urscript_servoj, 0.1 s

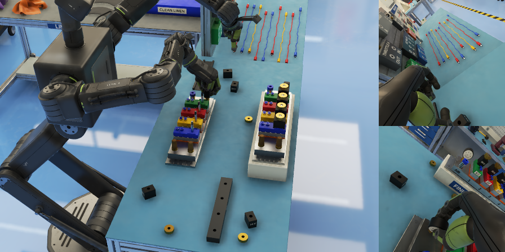R joints 102 -5 -94 93 65 -90 101, 439 139 76, -1 3 -100, 100 -4 -1, 13, tips 16 33 124, 24 61 126, 7 61 125, -10 43 56, -22 42 51. L joints 130 42 -134 90 86 -98 123, 508 389 131, 0 3 -100, -3 -100 -3, 24, tips 17 -20 106, 16 -74 107, 7 -44 74, -10 -40 66, -21 -39 60. Torso joints 336. Base. Camera 722 -1368 1122, -18 77 -62, 98 21 -3
servoj([1.7733, -0.0823, -1.6357, 1.6229, 1.1343, -1.5627, 1.7696]) # right
rq_move(221) # right
set_thumb([0.016, 0.033, 0.124]) # right
set_index([0.024, 0.061, 0.126]) # right
set_middle([0.007, 0.061, 0.125]) # right
set_ring([-0.010, 0.043, 0.056]) # right
set_little([-0.022, 0.042, 0.051]) # right
servoj([2.2633, 0.7343, -2.3312, 1.5688, 1.5094, -1.7179, 2.1444]) # left
rq_move(191) # left
set_thumb([0.017, -0.020, 0.106]) # left
set_index([0.016, -0.074, 0.107]) # left
set_middle([0.007, -0.044, 0.074]) # left
set_ring([-0.010, -0.040, 0.066]) # left
set_little([-0.021, -0.039, 0.060]) # left
set_torso([0.336])
set_base([0.000, 0.000, 0.0000])

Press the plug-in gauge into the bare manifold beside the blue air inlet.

servoj([1.7499, -0.0828, -1.6295, 1.6229, 1.1114, -1.5714, 1.7673]) # right
rq_move(255) # right
set_thumb([0.025, 0.083, 0.090]) # right
set_index([0.019, 0.031, 0.111]) # right
set_middle([0.004, 0.035, 0.110]) # right
set_ring([-0.011, 0.042, 0.056]) # right
servoj([2.2637, 0.7340, -2.3312, 1.5681, 1.5099, -1.7185, 2.1435]) # left
set_little([-0.021, -0.039, 0.059]) # left
